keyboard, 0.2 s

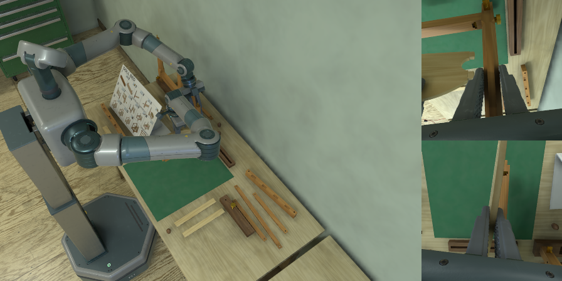R -143 1413 1091, -1 100 -1, -45 1 89, 9. L -41 1386 1203, 24 90 -36, 83 0 56, 24. Base. Camera 2448, 1 80 60, 100 -2 0

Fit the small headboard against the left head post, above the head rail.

R> f5 w17 q3 x9 L> d20 f3 w14 j1 x23
